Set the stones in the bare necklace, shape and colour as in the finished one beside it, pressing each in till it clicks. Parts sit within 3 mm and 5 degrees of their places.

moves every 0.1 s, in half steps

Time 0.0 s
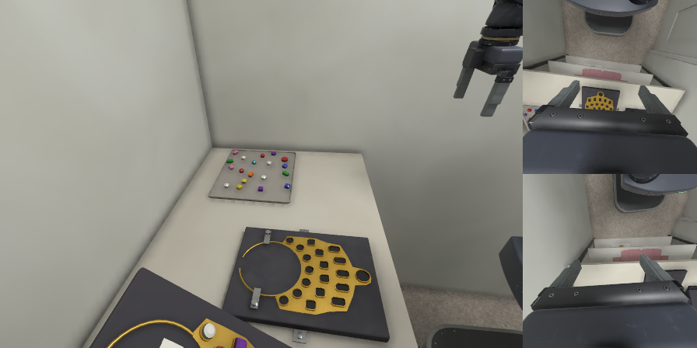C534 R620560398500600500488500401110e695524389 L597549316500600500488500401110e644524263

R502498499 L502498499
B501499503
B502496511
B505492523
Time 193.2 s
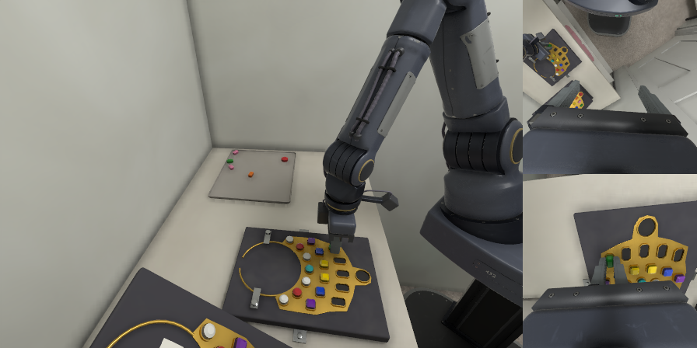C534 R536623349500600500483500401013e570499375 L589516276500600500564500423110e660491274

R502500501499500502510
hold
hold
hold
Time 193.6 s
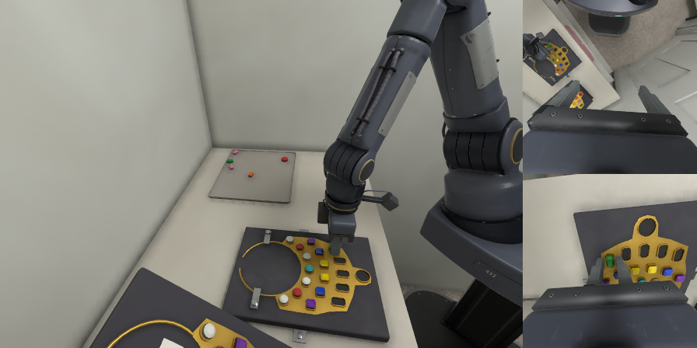C534 R536623349500600500483500401023e570498375 L589516276500600500564500423110e660490274

hold
hold
R503486499
R500474504
R486466524
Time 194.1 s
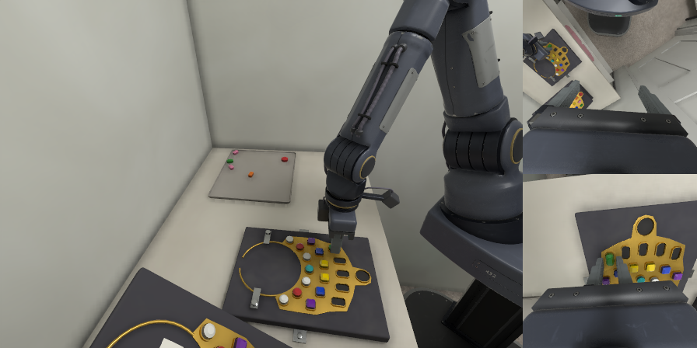C534 R535620349500600500483500401023e572497377 L589516276500600500564500423110e660490274

R471468549501498503500
R455476572501494507500
R443484589501490509503
R438488596502490510500
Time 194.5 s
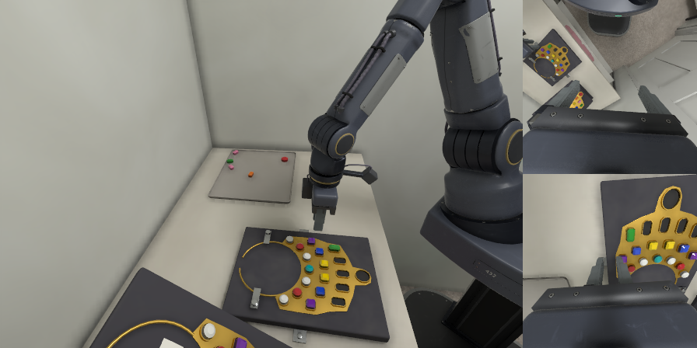C534 R526615364496600500488499401023e575496383 L589516276500600500564500423110e660490274

R438490596502490510500
R439492594502490512500
R439496594502490512500
R439496594502490512500
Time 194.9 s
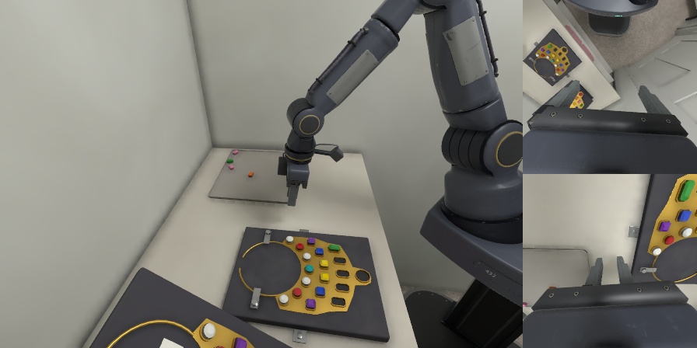C534 R512614385488599500495500400026e573499388 L589516276500600500564500423110e660490274

R439496594500490511500
R439498594500490511500
R439500594502490512500
R439500594501490513500
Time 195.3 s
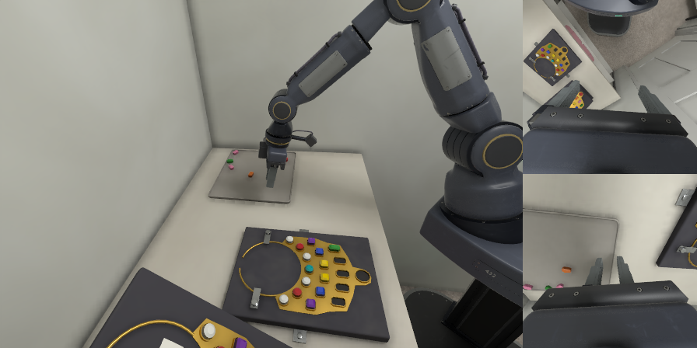C534 R498614405481598499502500400026e567504394 L589516277500600500564500423110e660490274

R437500595499490513500
R440502592500490511500e470546550
R439502594500490511500
R438504596499490513500
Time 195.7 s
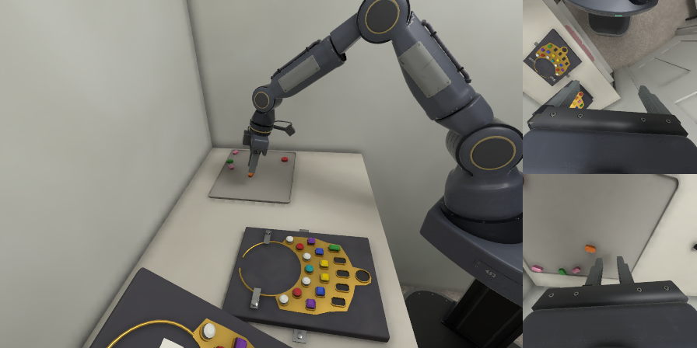C534 R484615426473596497510500400026e561514404 L589516277500600500564500423110e661490274

R438506591499490513500
R438508591499490513500
R438508591499490513500
R446510582498490510500
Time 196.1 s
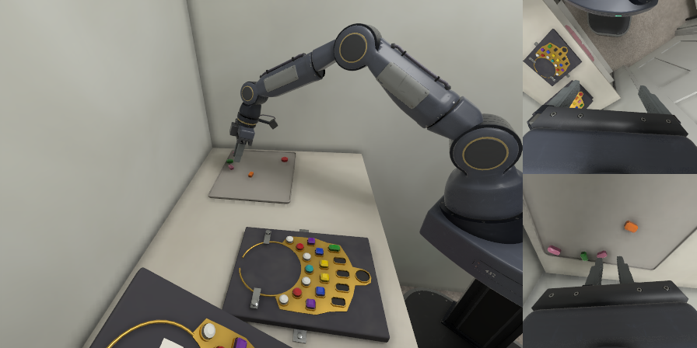C534 R470617446465594493518500402026e554530415 L589516277500600500564500423110e661490274

R456512568499492508500
R469510548
R481508531
R492502514501500503500
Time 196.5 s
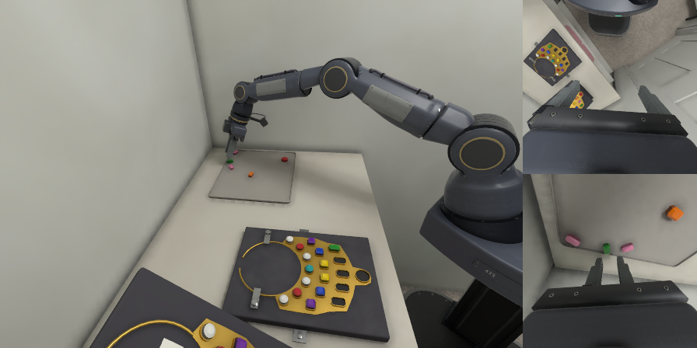C534 R463620457463592491521499402026e549547421 L589516277500600500564500423110e661490274

hold
R502496501
hold
hold
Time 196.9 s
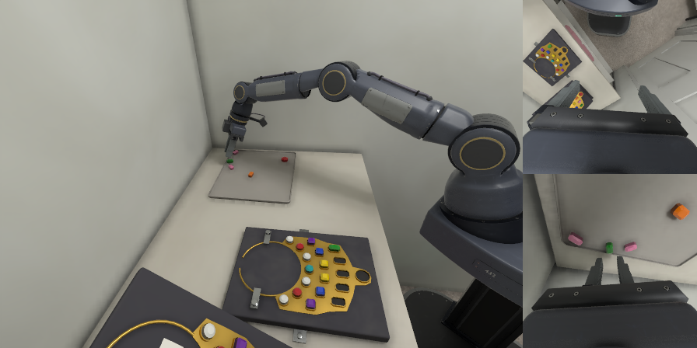C534 R463620458462592491521500402026e549548421 L589516276500600500564500423110e661490274

R503512499500502500500
R503526499500504500500
R503528499
R502518501
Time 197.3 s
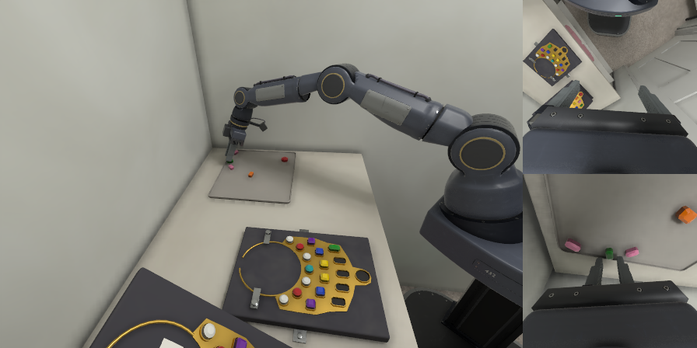C534 R462625458462592492520499402026e548550421 L589516277500600500564500423110e661490274

R502510501
R503506499
R503502499
hold
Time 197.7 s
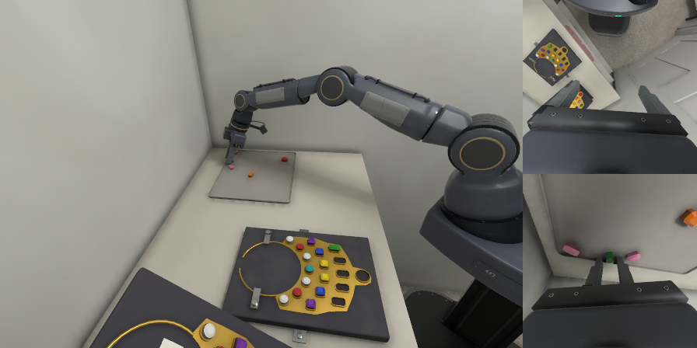C534 R462627458462592492520500402026e548551421 L589516277500600500564500423110e661490274

hold
R503496499502500501474
hold
hold
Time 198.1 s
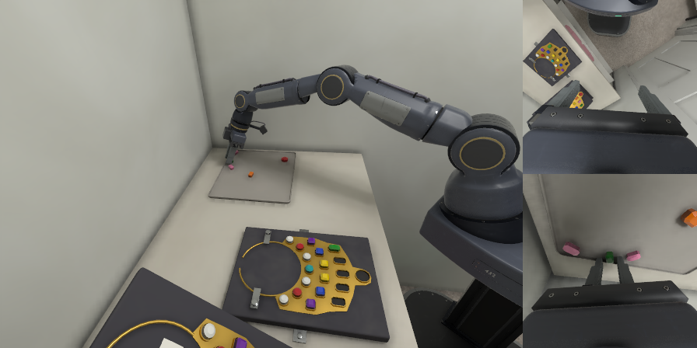C534 R462627458462592493520500402026e548550421 L589516276500600500564500423110e661490274

hold
hold
hold
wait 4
R504498500
